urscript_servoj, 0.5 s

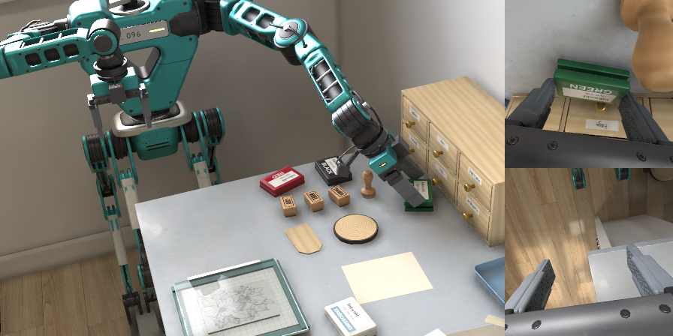R joints 106 31 -86 108 -73 97 -101, 384 -83 162, 0 0 -100, 0 100 0, 94. L joints 92 24 -121 28 80 -66 79, 676 468 35, 25 56 -79, -91 40 0, 83. Torso joints 41. Camera 1862 -111 957, -82 17 -54, 26 96 -10
servoj([1.8561, 0.5403, -1.4993, 1.8888, -1.2678, 1.6977, -1.7638]) # right
rq_move(0) # right
servoj([1.6126, 0.4258, -2.1154, 0.4970, 1.3967, -1.1568, 1.3744]) # left
rq_move(30) # left
set_torso([0.041])

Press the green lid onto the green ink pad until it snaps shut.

servoj([1.8549, 0.5371, -1.5006, 1.8835, -1.2687, 1.6981, -1.7661]) # right
servoj([1.5690, 0.4003, -2.1006, 0.4286, 1.4006, -1.1330, 1.3497]) # left
rq_move(77) # left
